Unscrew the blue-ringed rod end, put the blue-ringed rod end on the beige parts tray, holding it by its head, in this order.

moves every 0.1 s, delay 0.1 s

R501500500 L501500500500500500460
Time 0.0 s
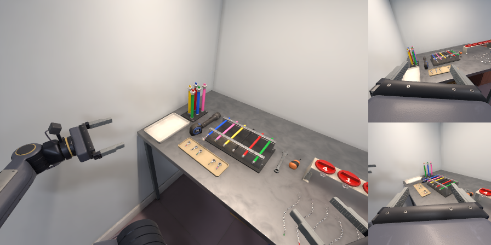C538 R577598296475507597597503524110e571537190 L442594358582507558555524420110e403586247

L508505502502500502460
L520512506504499504460
L532520511506498506460
L540525514508498507460
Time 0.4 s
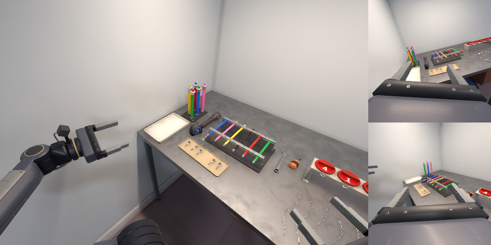C538 R577598296475507597597503525110e571537190 L449599361580508559554530422077e401588248

L544528515509498508460
L543528515509498508467
L544529516510498509500
L542527517509498509500
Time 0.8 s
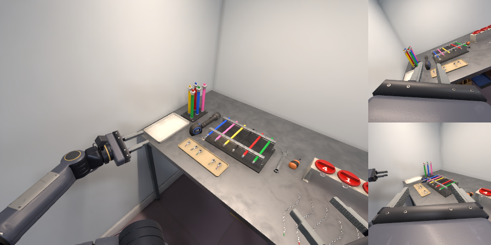C538 R577598296475507597597503525110e571537190 L467611367578509562552547428030e396597258

L543528518509498509500
L543528518509498509500
L543527519509498509500
L543527520509498509500
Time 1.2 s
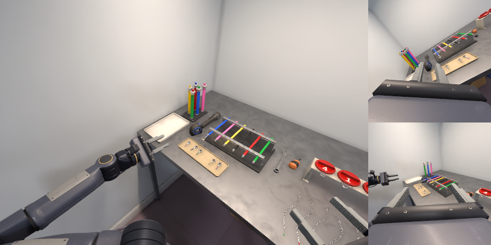C538 R577598296475507597597503525110e571537190 L486622375575509565547562437030e392608278

L541527521509498508500
L541527522509498508500
L541527524509497509500
L541526525509497509500e520527558
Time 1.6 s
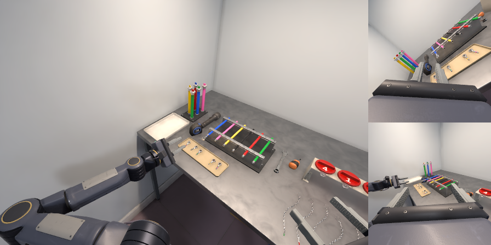C538 R577598296475507597597503525110e571537189 L503634384572509569540575448030e395623301

L537523523508498508500e524521552
L529519519507499507500e521512540
L518512512504499505500e513503525
L508505505e506498512
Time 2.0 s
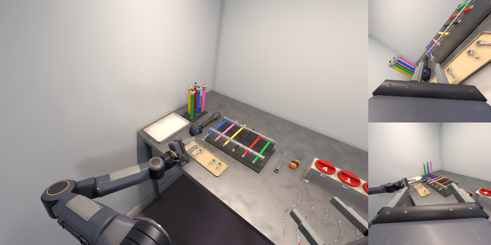C538 R577598296475507597597503525110e571537189 L515642392570509571534583456030e403629318

Le501498503
hold
hold
hold
hold
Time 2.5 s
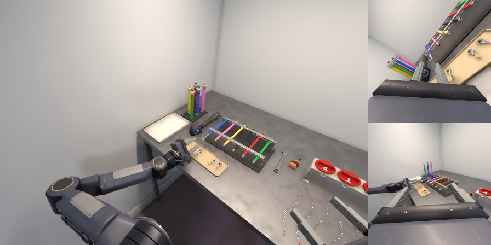C538 R577598296475507597597503525110e571537189 L516642393570509571534583456030e404629319

hold
L500498498
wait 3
R500500498
R500503498e500503500
R500506499e500507500 L500498499e499499501
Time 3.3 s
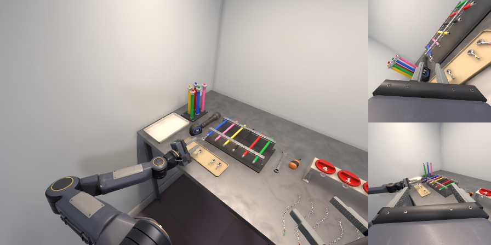C538 R577598296475507597597503525110e571537189 L515642393570509571534583456030e404628319

R500510499e500511500 Le499498502
R500512499e499513500 Le499497502
R500515499e499516500 Le500497502
R500517499e500518499 Le500497502
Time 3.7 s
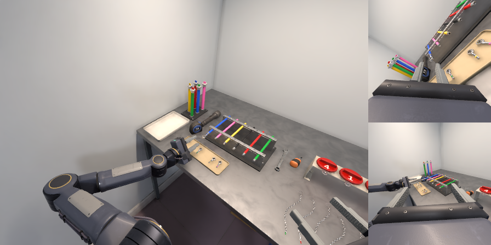C538 R577599296475507597597503525110e571538190 L515637393570509571534583456030e403623320

R500519499e500520499 Le500497501
R500520499e500521500 Le500496500
R501521499e500522500 Le501497499
R500520499e500521500 Le501497499
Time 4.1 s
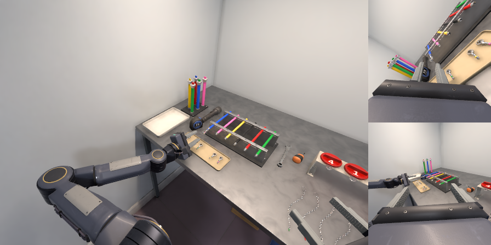C538 R577599296475507597597503525110e571538190 L515629393570509571533583456030e403613320

R500521499e500521500 Le501497498
R500520499e499521499 Le502498497
R500518499e499520499 Le502498497
R500516499e499518499 Le502499497
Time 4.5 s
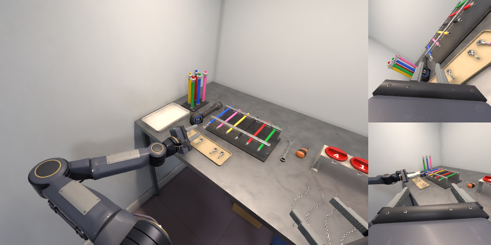C538 R577598296475507597597503525110e571538189 L516620393570509571533583456030e404603319

R500514499e499514500 L500500499e502499497
R500512499e500512500 Le501500497
R500508499e500508500
R500505499e500505500
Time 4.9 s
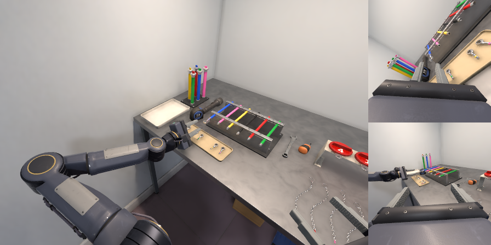C538 R577598296475507597597503525110e571537189 L516614393570509571534583456030e405597318

hold
hold
hold
hold
hold
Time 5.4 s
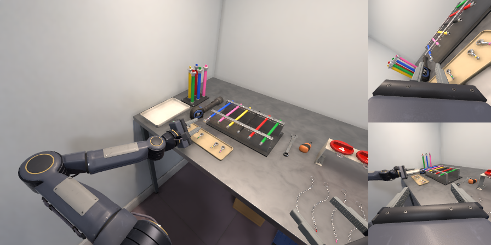C538 R577598296475507597597503525110e571537189 L515613393570509571534583456030e405596318

Le498513502
Le496523503
Le497528504
L500499500501500500500e496529503
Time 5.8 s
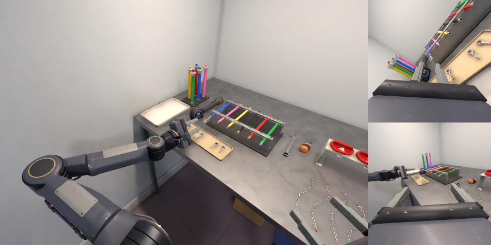C538 R577598296475507597597503525110e571537190 L515613393570509571534583456030e404604319

Le497530503
Le499529503
Le501532503
Le504535505
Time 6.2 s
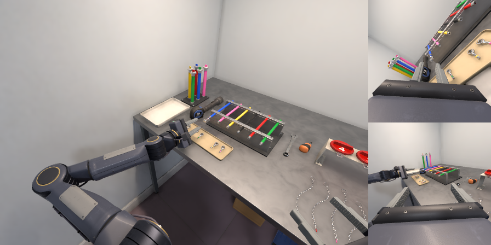C538 R577598296475507597597503525110e571537189 L515613393570509571534584457030e403616320

Le504534504
hold
hold
hold
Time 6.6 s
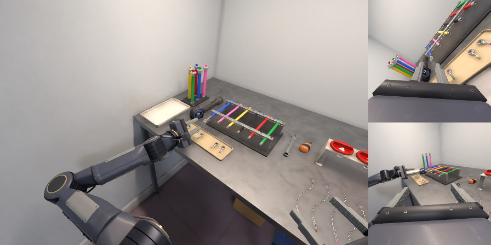C538 R577598296475507597597503525110e571537189 L515613393570509571534584457030e404625321

L507503504506500505496e504497507
L513506509512500510500e508491514
L517506512515501512500e510489517
L516504513515501512500e512485517
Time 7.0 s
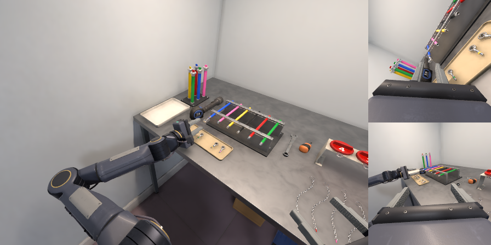C538 R577598296475507597597503525110e571537189 L520615396569507572523592469030e407621326

L514501513515501512500e511489515
Re501499500 L512501511515501513500e511495514
L510501508515501513500e510497511
L507498506514500512500e506497508
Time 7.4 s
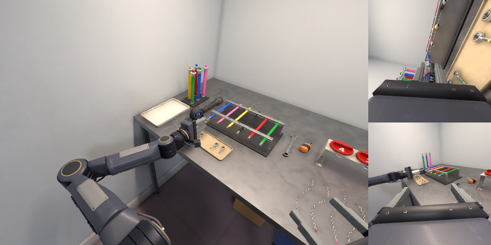C538 R577599296475507597597503525110e571537189 L525616401569503572505599490026e412619332

Re499500499 L504498503509500507500e504498504
Le500500501
hold
L500500499500500500474
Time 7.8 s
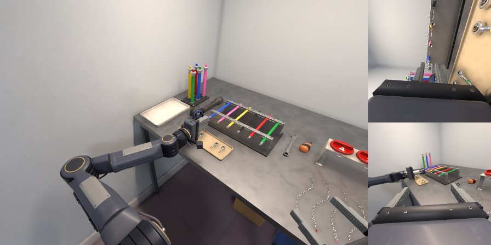C538 R577598296475507597597503525110e571537189 L526616402569502572499600498026e413618333

hold
L500499499
hold
hold
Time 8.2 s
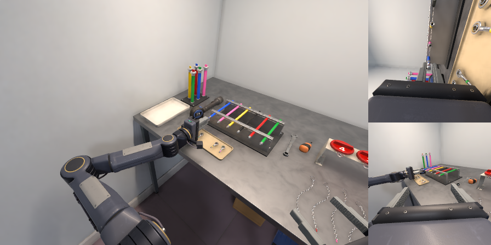C538 R577598296475507597597503525110e571537189 L526615402569502572499600499009e413618333

hold
hold
hold
L499500499485500484500
L499500499470499469500e502516500
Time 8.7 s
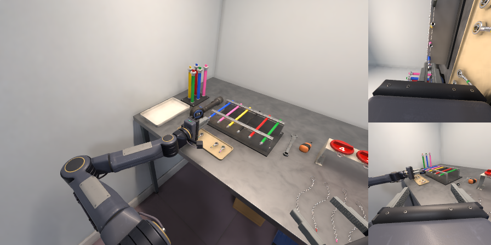C538 R577598296475507597597503525110e571537189 L526615403569501572507599491009e413621333

L499500499463499462500e499507499
L499500499462499461500e501501500
L499501499463499461500e501502500
L499501499462499461500e501499500
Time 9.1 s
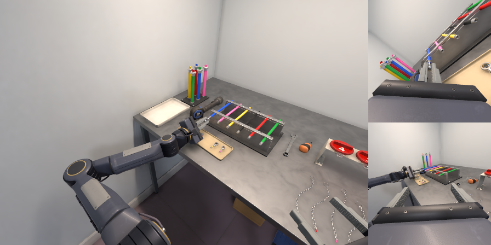C538 R577598296475507597597503525110e571537190 L526616403569502572555563446009e413623333

L499501499462499460500e499500499
L499501499462499461500e501500500
L499501498462499461500e501498500
L500501498462499461500e500499500
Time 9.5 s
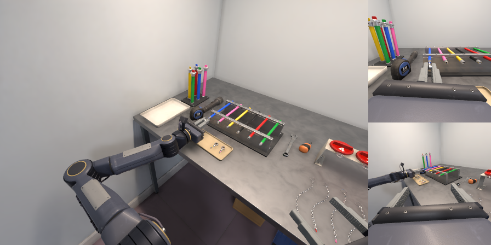C538 R577599296475507597597503525110e571537190 L526616403569501572572489431009e413623333

L500501498463499462500e500499500
L500501498462499461500e500499500
L500501498462499461500e500501500
L500501498463500462500e500508499
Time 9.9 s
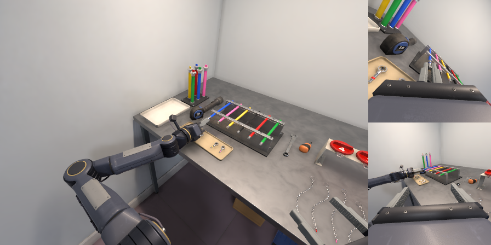C538 R577598296475507597597503525110e571537189 L526615403569501572546422458009e413623333

L500501498463500462500e502519499
L500500498465499464500
L500500498477499476500
hold
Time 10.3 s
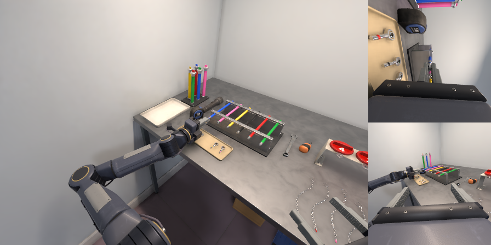C538 R577599296475507597597503525110e571537190 L526616402569502572502400500009e415633333

hold
L500500498500501500515
hold
L500500498500500501500
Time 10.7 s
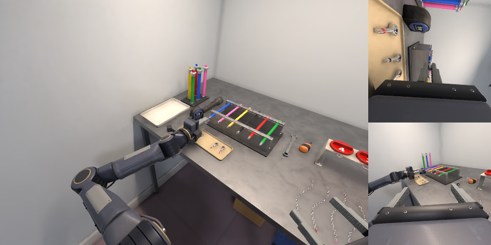C538 R577599296475507597597503525110e571537190 L526616402569501572500400502014e415634333

hold
L500499499503500503500
L500499499515501516500
L500499499529501530500e493465500
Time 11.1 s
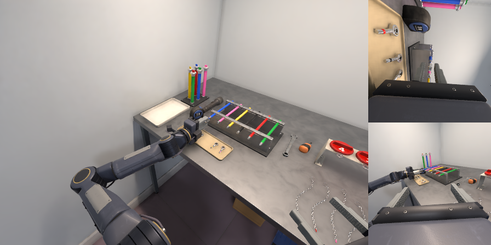C538 R577599296475507597597503525110e571537190 L526616402569502572510401493024e414631333

L500498499536501538500
L500499499537501539500
L500499499537501538500
L500499499537501538500e501463499
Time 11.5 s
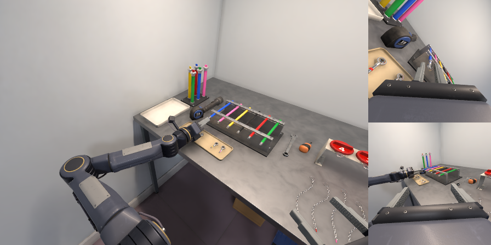C538 R577598296475507597597503525110e571537189 L526616402569502572557437447024e412615333

L500499499537501539500
L500499498537501539500
L500499499536501538500
L500499499537501539500e511461498
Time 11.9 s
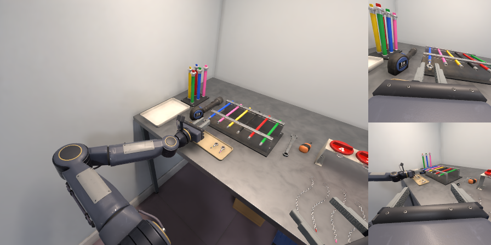C538 R577599296475507597597503525110e571537190 L526616402569502572571511431024e414599332

L500499499537501538500
L500499499536501538500e516460497
L500499499536501538500
L500498499536501538491e522461496
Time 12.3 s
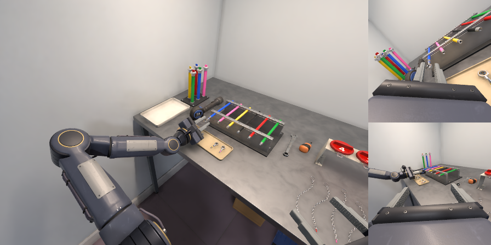C538 R577598296475507597597503525110e571537189 L526616402569502572544578456024e421582331

L500499499536501538500
L500498499535501536500e524467496
L499499499522500524500
L500499499508500509500
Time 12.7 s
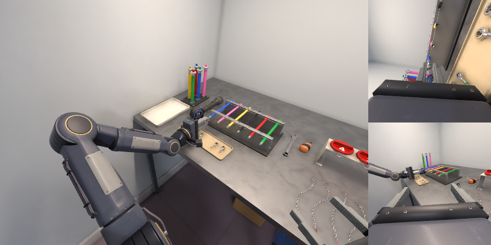C538 R577598296475507597597503525110e571537189 L526615402569502572500600498015e429569329

hold
L500500499499500499485
L500499499
hold
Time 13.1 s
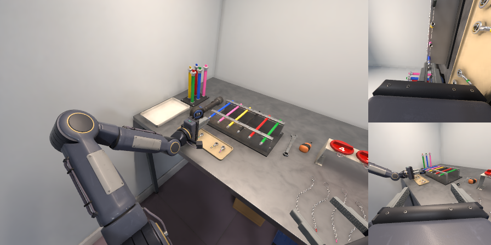C538 R577598296475507597597503525110e571537189 L526615402569502572499600498009e430569329

L500500499500500500500
L500500499498500498500
L500500499485500484500
L500500499471499470500
L499500499464499462500e477532504
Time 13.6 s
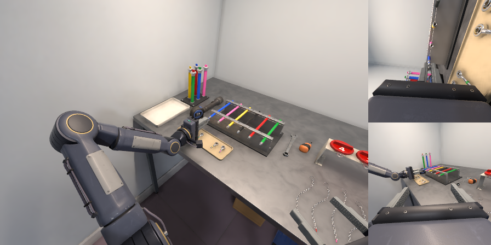C538 R577598296475507597597503525110e571537189 L526615402569502572513598485009e425575330

L499500499462499460500
L500500499463499461500
L500500499463499461500e482538502
L500500499462499460500
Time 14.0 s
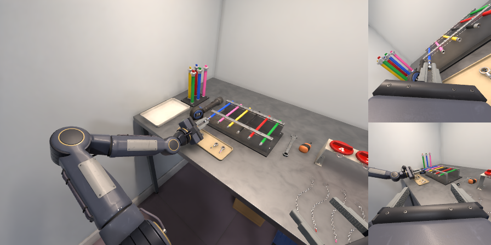C538 R577599296475507597597503525110e571537190 L526616402569502572559556442009e417590332

R500499499 L500500499462499460500
L500500499463499461500e491537502
L500500499463499461500
L500500499462499460500
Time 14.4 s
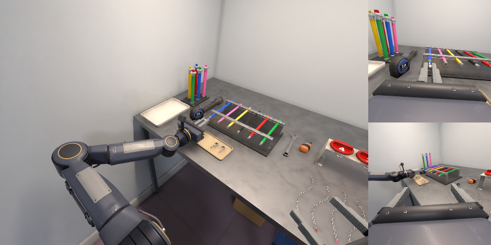C538 R577598296475507597597503525110e571537189 L526616402569502572571480432009e413606332

L500500499462499460500
L500500499462499460500e500536501
L500500499463499461500
L500500499463499461500
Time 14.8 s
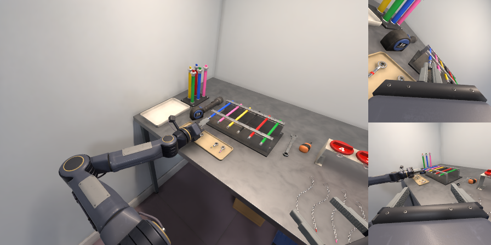C538 R577599296475507597597503525110e571537190 L526616402569502572541416463009e413622333

L500500499465500464515
L500500499478500477500
L500500499491500491500
hold
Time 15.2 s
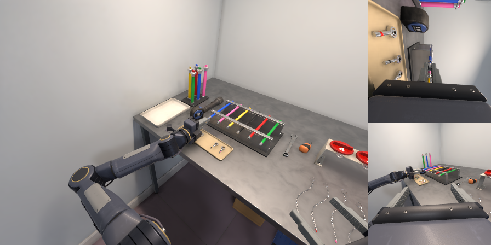C538 R577599296475507597597503525110e571537190 L526616402569502572502400501009e414633333

L500499499
hold
L499498499503500502500
L500499499515500515500e496484500
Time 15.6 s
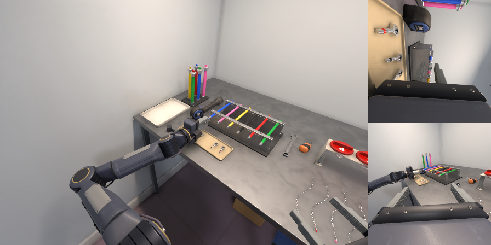C538 R577599296475507597597503525110e571537190 L526616402570502572502400501024e414632332

L500499499529500530500
L500499499536501538500
L500499499538501540500e495459499
L500499499537501539500
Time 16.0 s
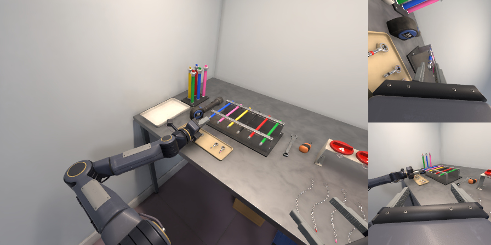C538 R577599296475507597597503525110e571537189 L526616402569502572542418462024e412618333

L500499498536501538500
L500499499536501538500e504463499
L500499499536501538500
L500499499536501538500e508462498
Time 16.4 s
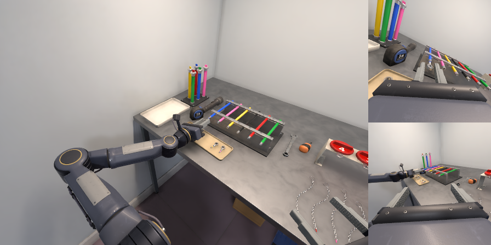C538 R577598296475507597597503525110e571537189 L526616402569502572571482432024e414602332

L500499499537501539500
L500499499537501539500e514461498
L500499499537501538500
L500499499536501538500e519461497
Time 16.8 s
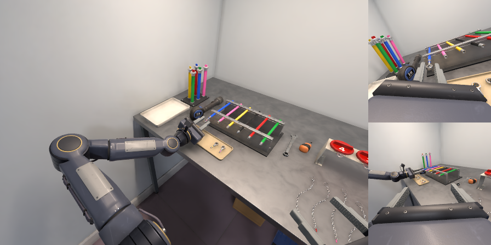C538 R577598296475507597597503525110e571537189 L526616402569502572559557442024e419586331

L500499499536501539491
L500498499537501539500e524462496
L500499499535501536500
L500499499521501522500
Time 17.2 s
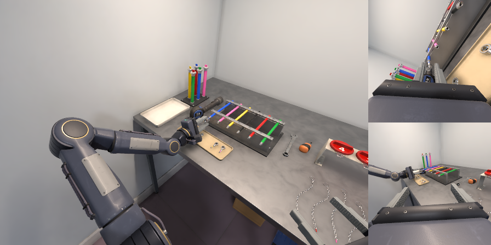C538 R577598296475507597597503525110e571537189 L526616402569502572512598486024e428571330

L499499499508500509500
L499499499
L500499499499500500485
hold
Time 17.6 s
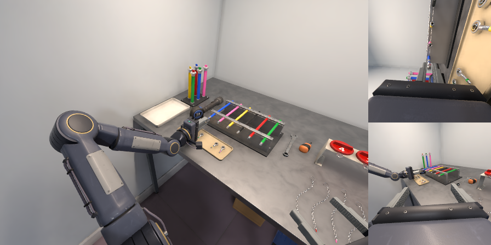C538 R577598296475507597597503525110e571537189 L526616402569502572498600499009e429570329

hold
L500500499500500499500
L500500499498500497500
L500500499485500484500e492510501
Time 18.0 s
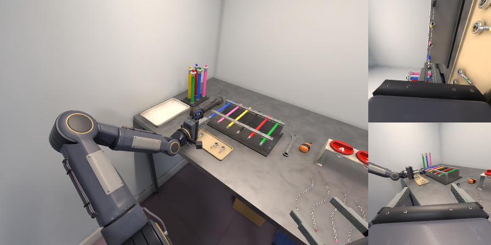C538 R577598296475507597597503525110e571537189 L526616402569502572499600498009e429570329

L500500499471499470500
L500500499464499463500
L500500499462499460500e477537504
L500500499463499461500
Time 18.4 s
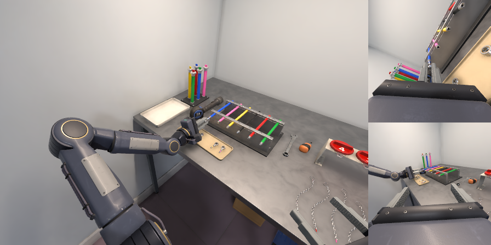C538 R577598296475507597597503525110e571537189 L526616402569502572539583460009e421582331

L500500499463499461500
L500499499463499461500e486539503
L500499499463499461500
L500499499463499461500e491538502
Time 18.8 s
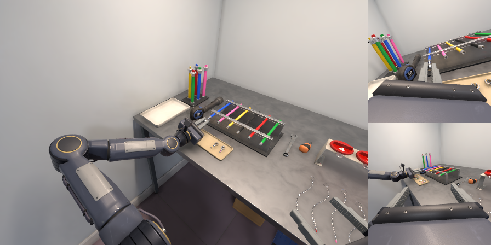C538 R577598296475507597597503525110e571537189 L526616402569502572571518431009e414598332

L500499499464499461500
L500499499463499461500e497536502
L500499499464499462500
L500499499463499461500
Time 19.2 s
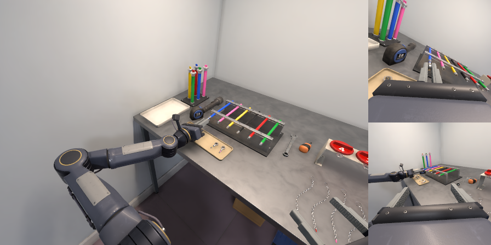C538 R577598296475507597597503525110e571537189 L526616402570502572560443444009e412613332

L500499499464499462500e502538501
L500499499464499462500
L500499499465499464500
L500499499479499478500e506522501
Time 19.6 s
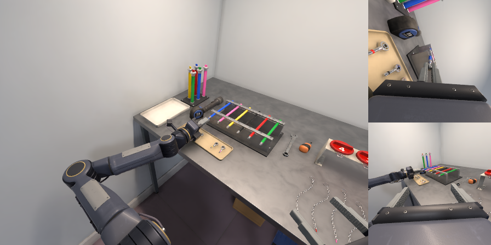C538 R577598296475507597597503525110e571537189 L526616402570502572514402489009e414630332

L500499499493499492500
hold
L500500499500500500500
L500500499500500500515
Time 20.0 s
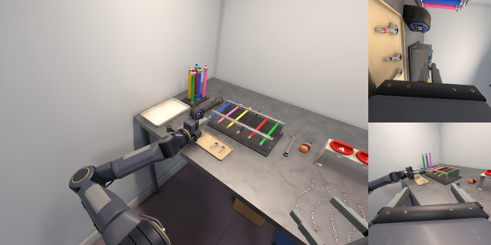C538 R577598296475507597597503525110e571537189 L526616402569502572501400501009e414632332

hold
hold
hold
hold
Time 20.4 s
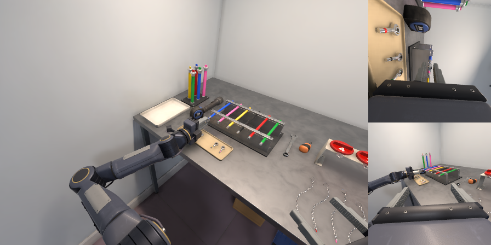C538 R577598296475507597597503525110e571537189 L526616402569502572501400502024e414632332

hold
L500498499503500503500
L500498499515501516500
L500499499529501530500
